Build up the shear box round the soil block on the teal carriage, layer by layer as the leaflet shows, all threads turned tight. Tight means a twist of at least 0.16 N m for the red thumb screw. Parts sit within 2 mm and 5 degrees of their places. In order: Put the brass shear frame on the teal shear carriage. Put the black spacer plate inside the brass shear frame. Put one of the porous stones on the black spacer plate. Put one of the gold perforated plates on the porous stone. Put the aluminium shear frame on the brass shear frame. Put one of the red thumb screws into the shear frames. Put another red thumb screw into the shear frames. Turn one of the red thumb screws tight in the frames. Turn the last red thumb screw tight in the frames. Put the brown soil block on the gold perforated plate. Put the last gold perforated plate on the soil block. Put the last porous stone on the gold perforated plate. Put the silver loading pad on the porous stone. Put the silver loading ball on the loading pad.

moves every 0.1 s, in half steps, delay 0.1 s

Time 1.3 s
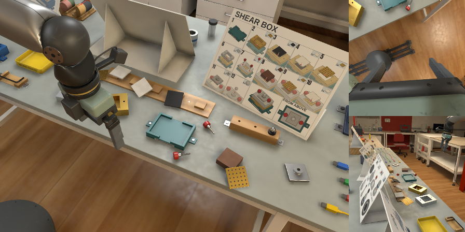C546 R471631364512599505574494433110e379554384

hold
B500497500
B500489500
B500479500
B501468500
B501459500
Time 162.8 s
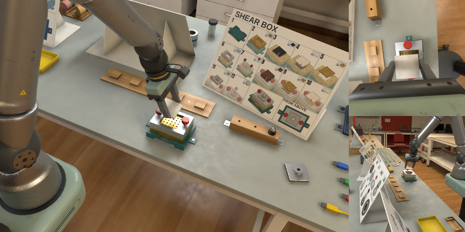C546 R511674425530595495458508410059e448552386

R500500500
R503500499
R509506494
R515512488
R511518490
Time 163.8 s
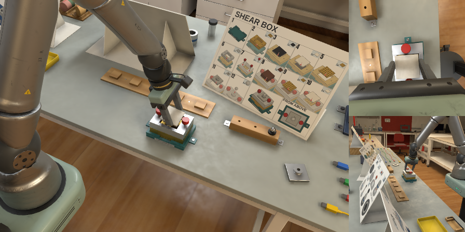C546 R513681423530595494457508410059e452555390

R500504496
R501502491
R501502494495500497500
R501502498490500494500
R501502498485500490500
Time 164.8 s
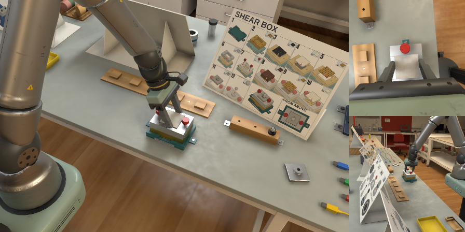C546 R513683422536592483457500409059e450557397

hold
R500500500
R500500500500500500521
hold
hold
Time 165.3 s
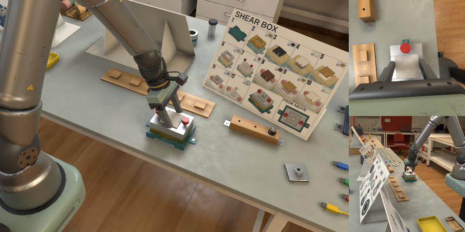C546 R513683423536592483457500410076e450557397

hold
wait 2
R503498499
R511484497500498500500
R525470494499496497500
R553472486500492496500
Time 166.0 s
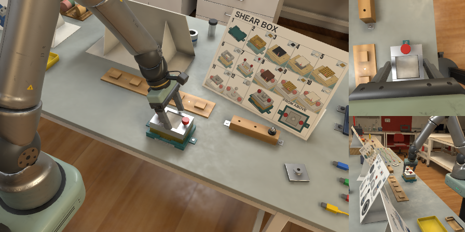C546 R514681422536592483458500409080e450556396

R582482478499488494500
R599490475497486493500
R604496470498486492500
R605500469499486490500
R604504466499484490500
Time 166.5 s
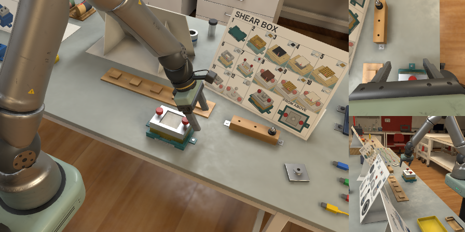C546 R536677417543589487468501405080e458558393

R603506463497484489500
R604508462497486489500
R602510462497486489500
R601512459499486487500
R599514458499486487500
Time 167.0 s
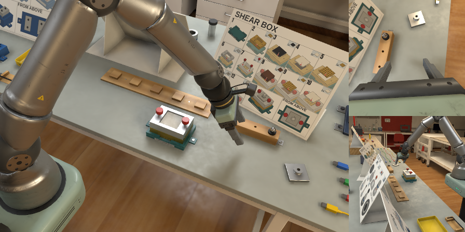C546 R565679407553584491482501402080e474566391

R599516458499488487500
R599518456500488486500
R595522454500488486500
R587524455499488487500
R578526459497490489500
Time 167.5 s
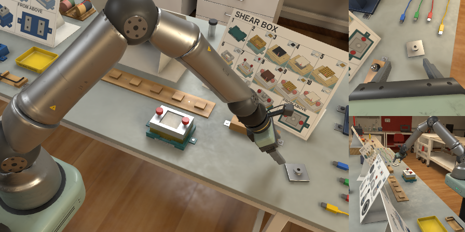C546 R593684394563577497494501400080e490577386

R557526470498492492500
R535524482
R516514493500498496500
R504506498
hold
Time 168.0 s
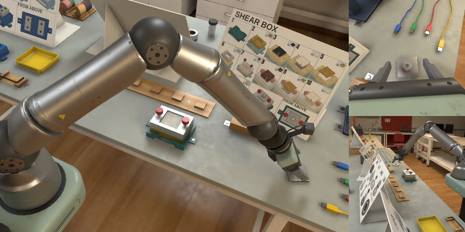C546 R607690387568573500500500400080e499587384

hold
R504518500
R507532500499502502500
R507534500
R503524499
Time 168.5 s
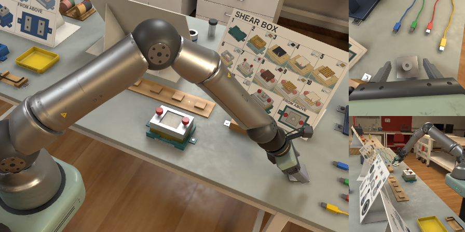C546 R607694387568573500500500400080e500591386

R502514501
R500504500
hold
hold
R500500500500500500460
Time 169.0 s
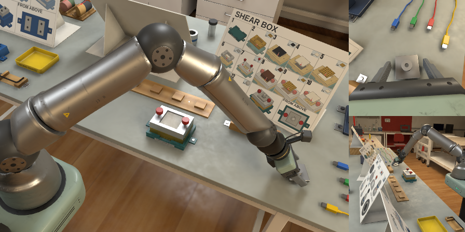C546 R608697387568573499500500400080e501593388

R500500500500500500460
R500500500500500500460
R500500500500500500490
R500500500500500500490
R500500500500500500490
R500496500
R496476502502502501500
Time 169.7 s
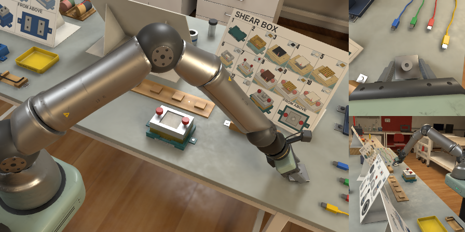C546 R608697387568573499500500400059e501593388

R487452506503504502500
R457440523505506508500
R428442540506510513500
R410448550507512516500
R400458553505514518500
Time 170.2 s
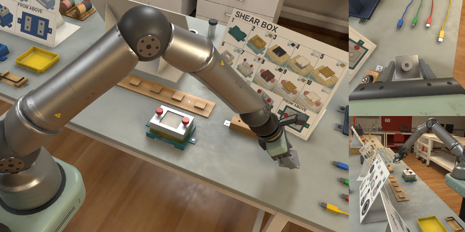C546 R596684393562578498493503400059e494581381

R398466554505514515500
R396470553505514515500
R392472548501514513500
R391474545501514510500
R390478547501514506500
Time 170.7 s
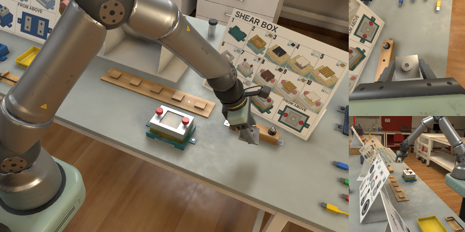C546 R567675407551586493479505402059e478566383

R392480541500514504500
R388480539499514502500
R389482537501514498500
R389486534500514496500
R390490532498514492500
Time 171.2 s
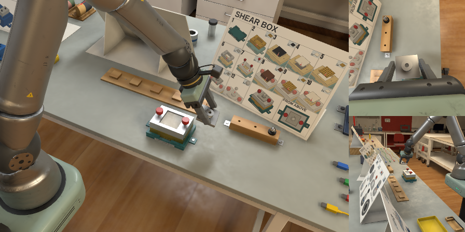C546 R537670418549586488466506406059e458556387

R394494530499512490500
R401500525500512488500
R428512516502510489500
R458520511500504493500
R481514504499502497500
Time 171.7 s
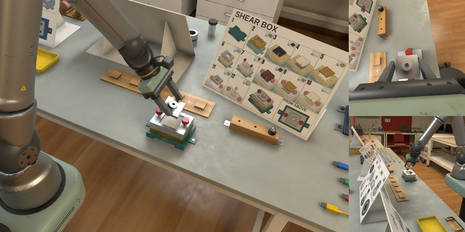C546 R512671424556581482458510410059e443552390

hold
hold
hold
R509504494
R516512489
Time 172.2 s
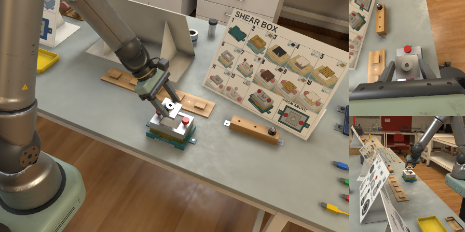C546 R511672424556581482457510410059e443553392

R513520491
R501522498
R498524503
R498522503
R499516502
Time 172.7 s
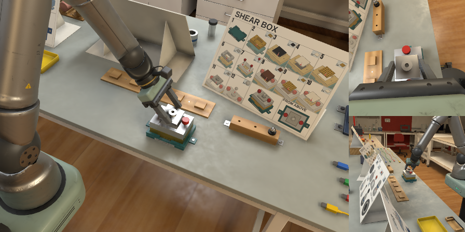C546 R513679423556581482457510410059e446556397

R500508500
R500502496
R501498494498500499500e492500505
R500498496493500496500
R498502499488500493500
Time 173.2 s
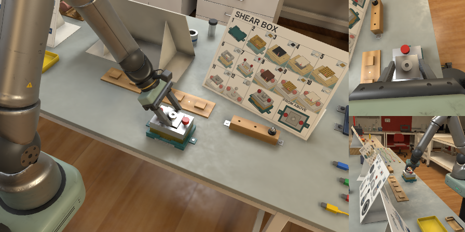C546 R513680422556580481457509410059e446556399

R500504500482500491500
R499504502480500490500
R499504502
R499504502497500498500
hold
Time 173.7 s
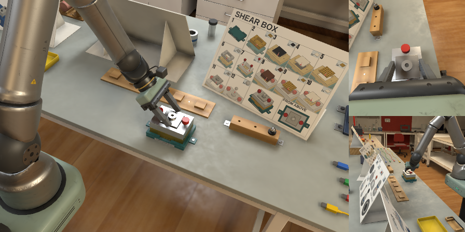C546 R513682423562573471457500410059e446560406

R499502502
hold
hold
R500500500500500500513
hold
hold
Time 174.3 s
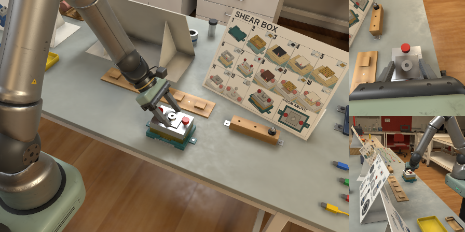C546 R513682423562573471457500410073e446561407

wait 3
R500496500
R502478501
R509460501
R537452502500498500500
R570456506499498502500
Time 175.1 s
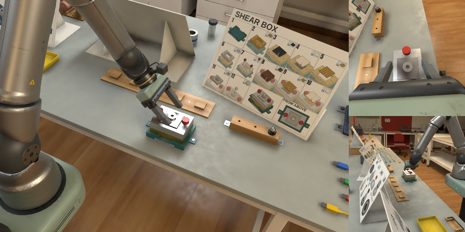C546 R513677423562573471457500410072e445558403

R590468507
R600480506499498502500
R604490504499498502500
R605496502501498503500
R604500499501498503500
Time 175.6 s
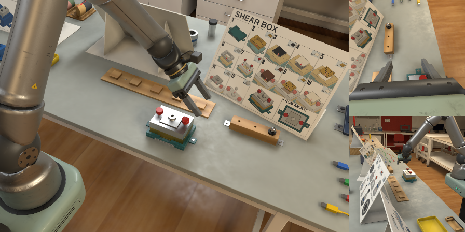C546 R538670424561574471459498409072e454561402

R604502497
R605508495502498501500
R603512494503500502500
R602516491
R599522489503500499500
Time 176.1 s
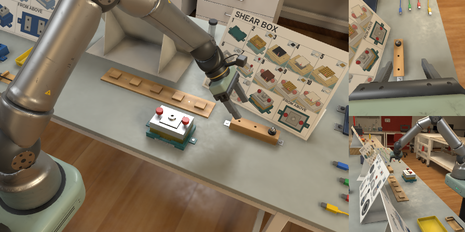C546 R567671424559576472459498409072e472571403

R591528486503500499500
R580532486503502499500
R555532492503500499500
R528530496503500499500
R510516499
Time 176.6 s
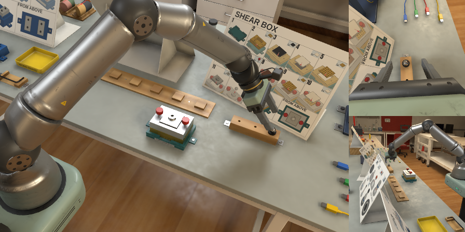C546 R590679420558577473458499409072e488585402

hold
R500500500
hold
R500504500500500500462
R508516498
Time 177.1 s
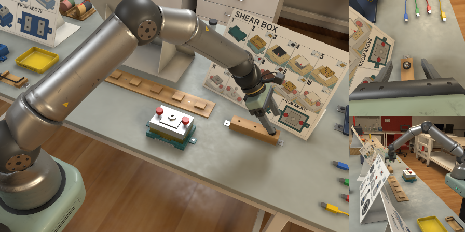C546 R591681420558577473458500409072e489587402

R515532498
R513538499
R506532499
R500516500
hold
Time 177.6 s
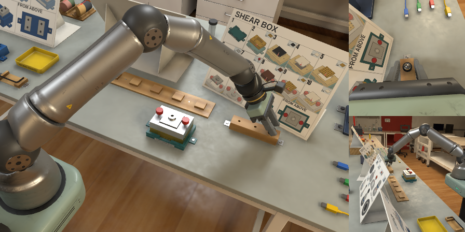C546 R594689420558577473458500409034e492592403

hold
R500500500
R500502500500500500466
hold
hold
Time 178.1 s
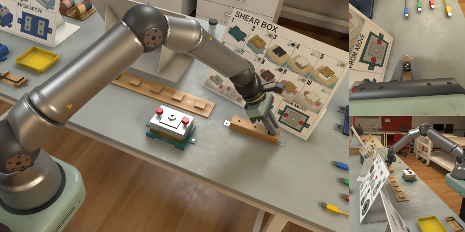C546 R594689420558577473458500409016e492592404

R500500500
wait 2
R499496502
R492482502
R476464504502500501500
R447458509502502504500
R420462514502504504500
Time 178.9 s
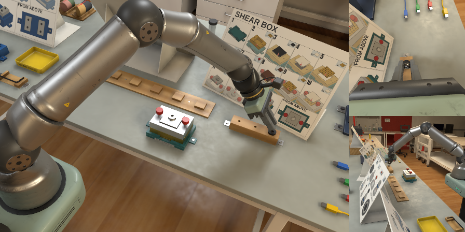C546 R590683420558577474458501409016e490588403

R404468513502504504500
R398472512501502506500
R397476511500502504500
R394480511
R393484509499502502500
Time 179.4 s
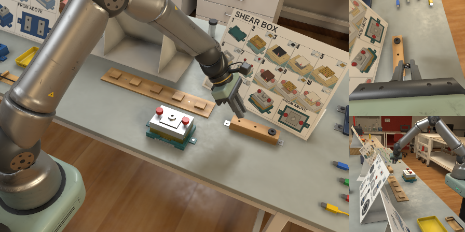C546 R562675424555579474456501410016e473572403

R394486507
R394488504499500502500
R394488504497500501500
R393492501497500498500
R394496500498498496500
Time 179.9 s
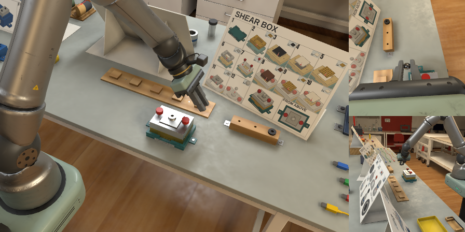C546 R533671425555579473456500410016e455560400

R401500497498498496500
R412504497498498496500
R437512498
R462516497e494498501
R482510498500500500500e502500501
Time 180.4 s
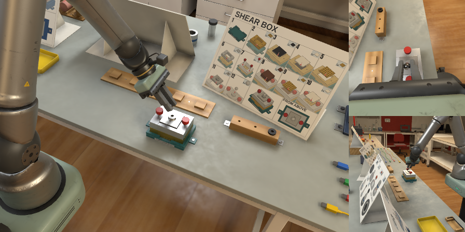C546 R509673424558577473458500409016e443555398

hold
R499500502
hold
R503502499
R510504495
R520508491
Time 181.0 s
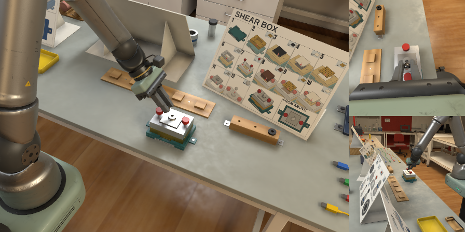C546 R509674424558577473458500409016e443555398

R520512491
R514514492
R507514497
R503510499
R500506500
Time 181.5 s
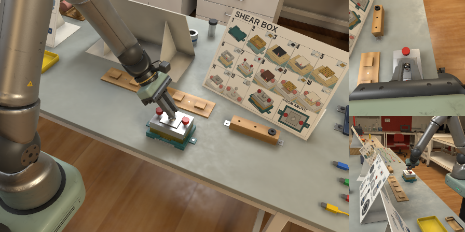C546 R513677422558577473458500409016e445557400

R500502500
hold
hold
R500500500500500500540
R500500500500500500540
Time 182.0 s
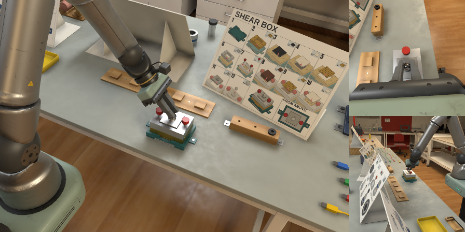C546 R513678423558577473458500409016e446557401

R500500500500500500539
hold
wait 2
R500496500
R493484503
R487468506
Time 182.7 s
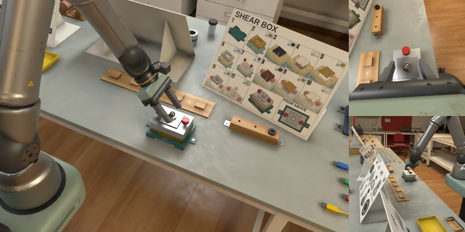C546 R513677423558577473458500409060e446557401

R476450511
R466440516
R457432520
R453428522
R454432521
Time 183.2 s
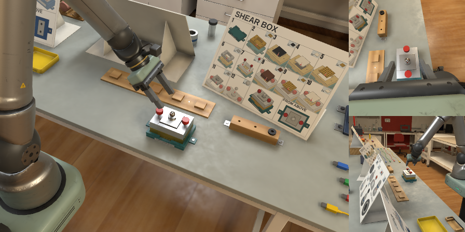C546 R504661427558577474458501409060e436550388

R458438518
R469452516
R479468511
R490486505
R497496501
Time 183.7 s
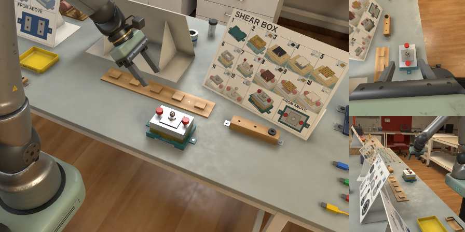C546 R495648431558577474458500409060e432548381

hold
hold
hold
hold
hold
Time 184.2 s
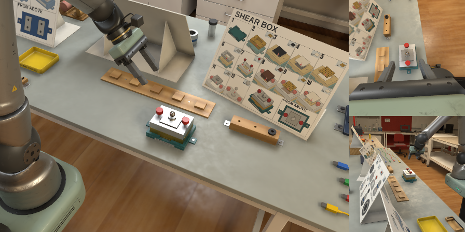C546 R494648431558577473458500409060e432547381

hold
hold
hold
hold
hold
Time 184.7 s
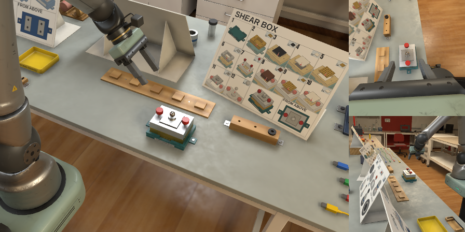C546 R494648431558577473458500409060e432547381

done
